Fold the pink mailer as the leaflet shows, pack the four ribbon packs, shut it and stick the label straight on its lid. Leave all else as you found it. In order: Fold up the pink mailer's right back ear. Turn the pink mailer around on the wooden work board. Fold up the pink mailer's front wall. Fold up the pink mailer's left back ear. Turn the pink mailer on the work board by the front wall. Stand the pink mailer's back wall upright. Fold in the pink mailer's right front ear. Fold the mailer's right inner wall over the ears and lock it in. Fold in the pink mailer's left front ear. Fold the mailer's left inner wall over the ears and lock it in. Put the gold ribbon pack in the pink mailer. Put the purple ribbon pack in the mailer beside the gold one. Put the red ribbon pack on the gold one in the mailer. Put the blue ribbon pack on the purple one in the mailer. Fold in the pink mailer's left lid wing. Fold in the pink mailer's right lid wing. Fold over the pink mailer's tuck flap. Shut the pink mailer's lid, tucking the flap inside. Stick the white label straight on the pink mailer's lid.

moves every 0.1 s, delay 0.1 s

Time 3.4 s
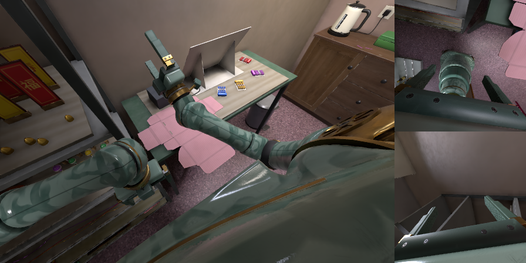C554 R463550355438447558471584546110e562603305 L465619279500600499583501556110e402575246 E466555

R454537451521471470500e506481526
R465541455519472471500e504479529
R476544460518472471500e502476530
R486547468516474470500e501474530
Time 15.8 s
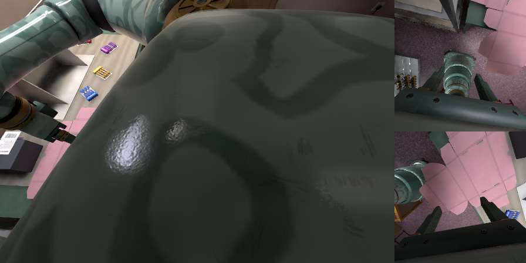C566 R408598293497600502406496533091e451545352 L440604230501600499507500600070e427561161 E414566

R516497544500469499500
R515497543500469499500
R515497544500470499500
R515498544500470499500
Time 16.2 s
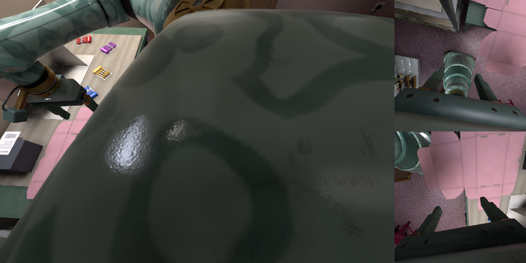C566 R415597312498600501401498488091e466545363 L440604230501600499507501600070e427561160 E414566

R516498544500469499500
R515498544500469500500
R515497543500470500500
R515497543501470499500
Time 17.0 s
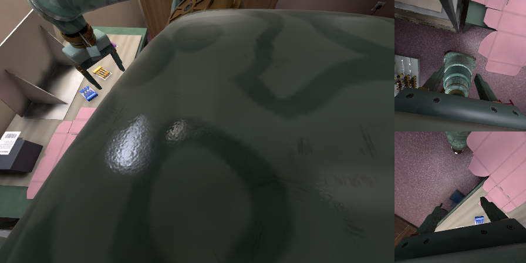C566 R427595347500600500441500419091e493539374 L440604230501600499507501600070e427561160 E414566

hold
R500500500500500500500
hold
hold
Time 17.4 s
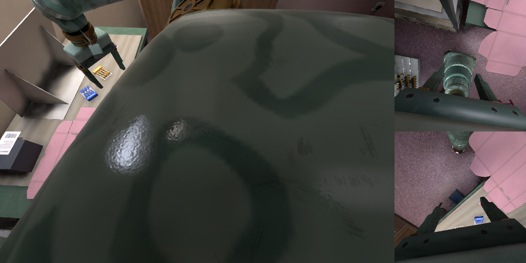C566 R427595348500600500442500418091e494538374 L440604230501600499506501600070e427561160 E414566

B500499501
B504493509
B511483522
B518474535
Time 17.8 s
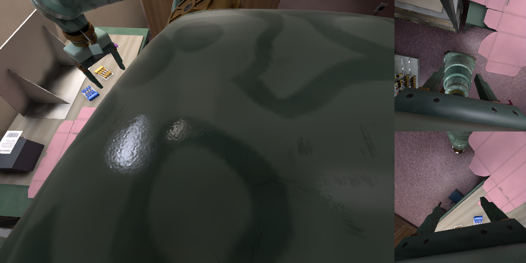C566 R427595348500600500442500418091e495539374 L439604230500600500507500600070e426561161 E414566

B520470540
B518473536
B512481525
hold
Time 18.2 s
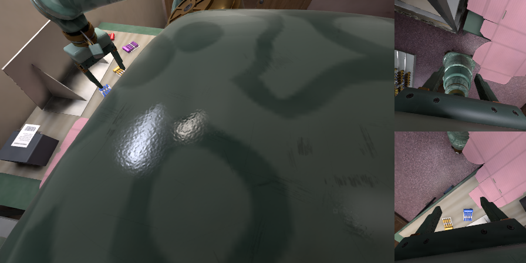C566 R427595347500600500442500418091e496538372 L440604229501600499507501600070e427561159 E414566

B500496501
B498492499
B496486500
B495480500
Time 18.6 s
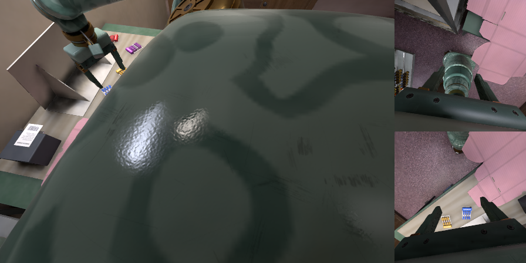C565 R427595348500600500442500418091e493539374 L440604230501600500506500600070e426561161 E414566

R501500501 B495475500
B494470500
B493466500
B492462500
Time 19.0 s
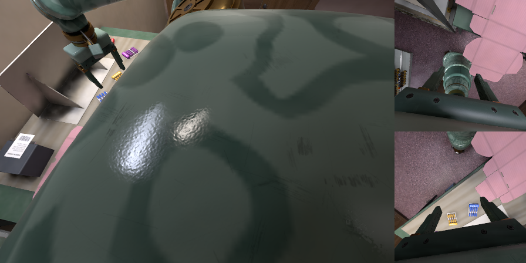C566 R427595348500600500442500418091e493539373 L440604230501600500507500600070e426561159 E414566

B491459501
B491456501
B491455500
B490453500
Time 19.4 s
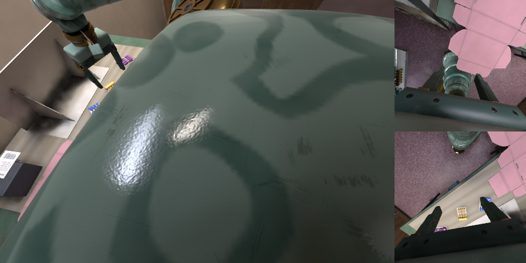C566 R427595348500600500442500418091e493539372 L440604230501600499506501600070e426561158 E414566

B490453500
B490452501
B490453501
B490455500
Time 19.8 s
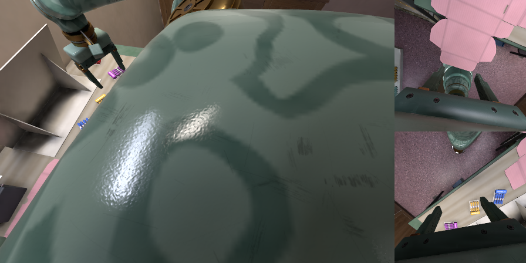C566 R427595348500600500442500418091e493539372 L440604230501600499507501600070e426561158 E414566

B491457500
B491459500
B492462501
B493466500
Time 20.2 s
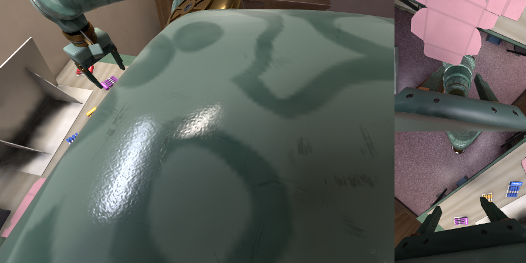C566 R427595347500600500442500418091e493539372 L440604230501600499507501600070e426561158 E414566

B494471500
B495476500
B496481500
B497486500
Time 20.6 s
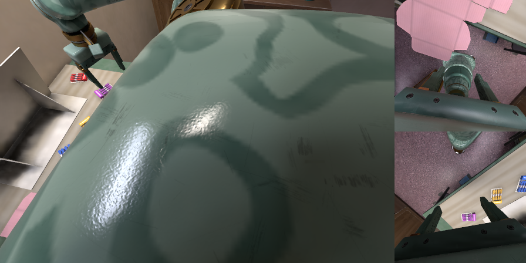C566 R427595347500600500442500418091e493539373 L440604230501600499506501600070e426561159 E414566

B498491500
hold
hold
hold
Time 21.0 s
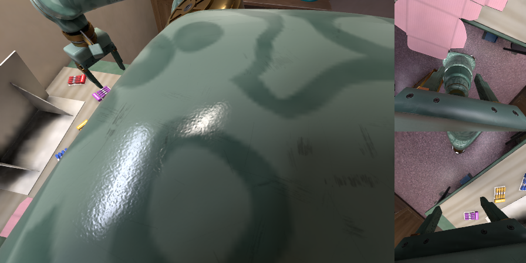C566 R427595347500600500442500418091e494539374 L440604230501600499507501600070e427561160 E414566

R500502500 L500502500e494488499
R500510501e499512500 L501509501e486472499
R500519500e499521500 L500518500e482468501
R500525499e499525501 L500524500e484475504
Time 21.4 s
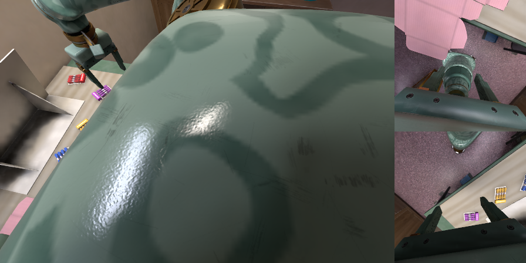C566 R428596348500600500442500418091e494538374 L440604230500600499506501600070e424553160 E414566

R500527500500500500500e499524501 L500527500e487483507
R501523501e500522501 L500523500e490489507
R501519500e500520501 L501519500e491492508
R501518499e500518501 L501517500e492491509
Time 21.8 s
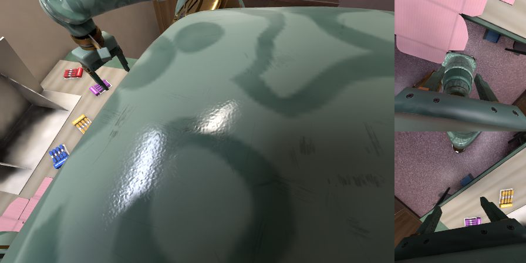C566 R431597347500600500442500418091e497539374 L443606230501600499506501600070e422536162 E414566

R501514499e500517501 L501514499e493492509
Re501510501 L501507499e496495505
hold
hold
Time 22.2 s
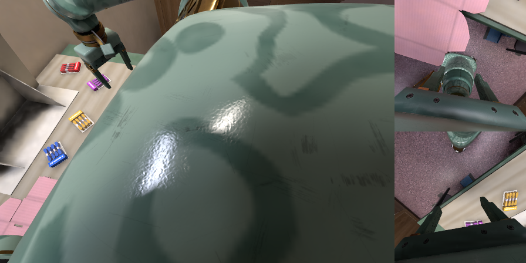C566 R434594347500600500443500418091e501538375 L447603229501600499506501600070e422526165 E414566

hold
hold
E501500
L500500500 E511497
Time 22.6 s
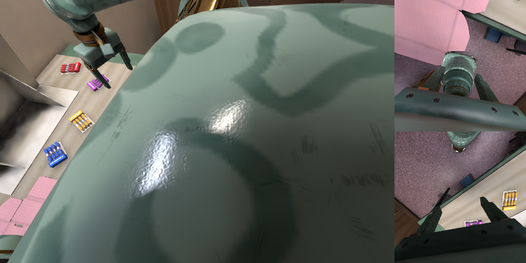C566 R434595347500600500443500418091e500539375 L446603229501600499506501600070e422526166 E414566

E533492
E561486
E592479
E619472
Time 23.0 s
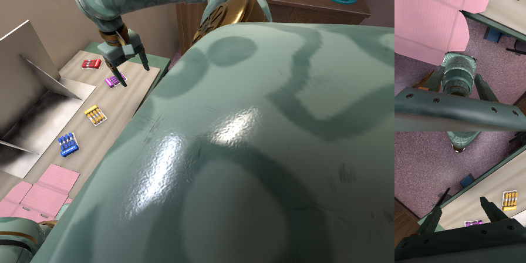C564 R452595356500600500430500428091e522539373 L446604237501600499522500598070e412526178 E423564

E641467
E657463
E664462
E664462
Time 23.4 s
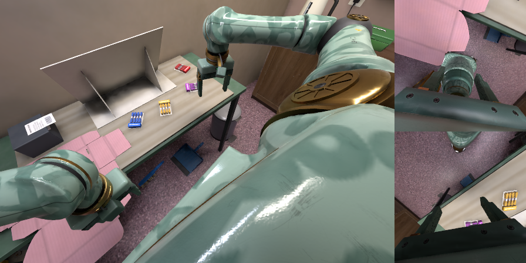C555 R528597360500600500402500480091e596541335 L456606266500600499573500568070e395529237 E458556

E656464
E641467
E619472
E591478
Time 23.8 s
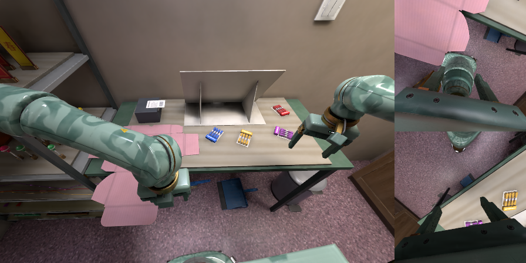C547 R601600315500600500410500544091e638544254 L486609285500600499600500509070e419531300 E496547

E559486
hold
hold
hold
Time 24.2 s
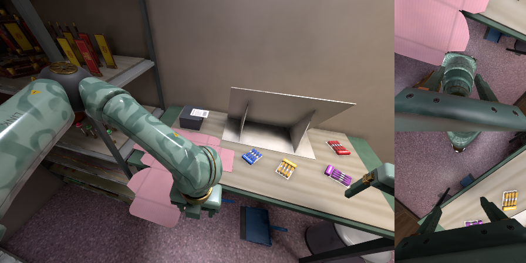C543 R619601286500600500425500566091e639545218 L500610287499600499599500483070e439532318 E510543

hold
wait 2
R496500502500501500500 L498500502
R475502513500508501500 L488500514501501499500
R451505525499514503500 L477501527501502497500
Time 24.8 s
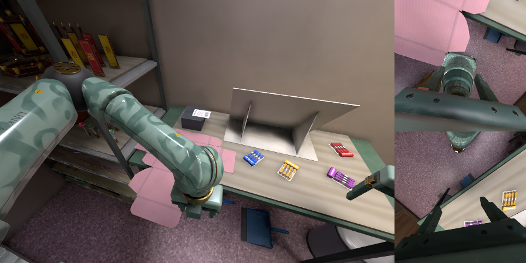C543 R617601286500600500427500568091e639546217 L500610288500600499598500482070e440533318 E511543

R439506532499517503500 L470502533501502496500
R438506532499518503500 L470502534502501497500
R439506531499518503500 L471501533503501497500
R439506531499518503500 L471501533502501497500
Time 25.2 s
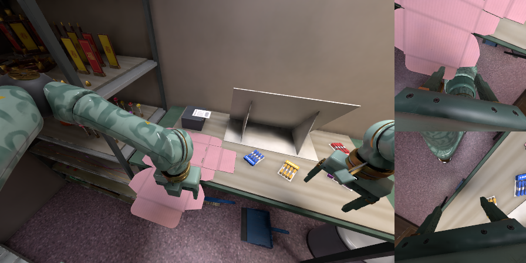C543 R592604300495600499446498584091e634559237 L488611301505600502598496480070e421535315 E511543

R438506532500518503500 L471502533502501497500
R438506532500518503500e466515548 L471502533502501497500
R439506531499518504500e462514545 L471501533502502497500
R439506531499518504500e459511542 L471501533502502497500
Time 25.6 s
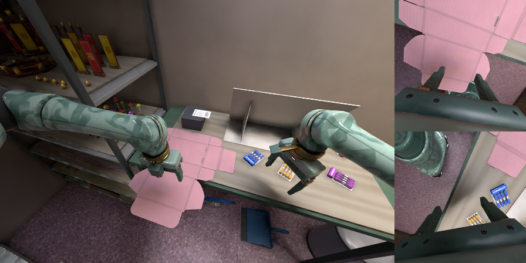C543 R566607314491600500470497595091e621566260 L476612315510599504597491478070e403538308 E511543

R439507532500519504500e456509539 L471501533502501497500
R439507532500519503500e452508535 L471501533502501496500
R439506532500518504500 L472501532502501496500
R439507532500518504500 L472502532503501497500
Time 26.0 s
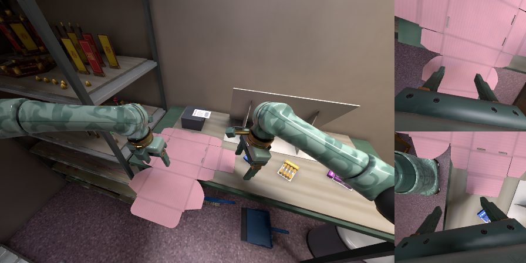C543 R539611327487599502497498600091e602570277 L463613330516599506596486475070e391540300 E511543

R440510532500518504500 L472505531503501497500
R443513531500516503500 L474509530502501497500
R447518528500514503500 L476514527501501498500
R454521524500512503500 L480516523501501498500
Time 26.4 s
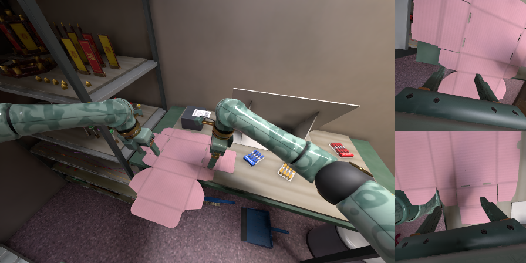C543 R514615341483599504521499598091e578570288 L452616343521598508595482473070e387542295 E511543

R472516515501508502500 L488511514
R490507507 L495504505
R500502502501501501500 L500499500501500500500
R501501500 L501499499
